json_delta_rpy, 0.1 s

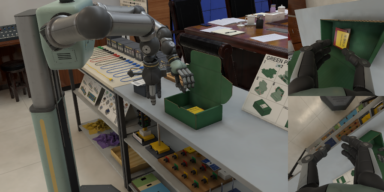R 417 -216 212, 0 18 -98, 0 98 18, 28, tips 0 -24 145, 23 23 146, 0 22 147, -23 22 146. L 564 69 140, 33 -60 -73, -43 59 -68, 29, tips 0 25 145, 23 -22 146, 0 -22 146, -23 -22 147. Base. Camera 484 -1455 738, -8 92 -38, 100 6 -7

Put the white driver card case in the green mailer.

{"left": {"position": {"x": -12.1, "y": 15.6, "z": 6.7}, "rotation": {"roll": 2.5, "pitch": 0.7, "yaw": -2.6}}}
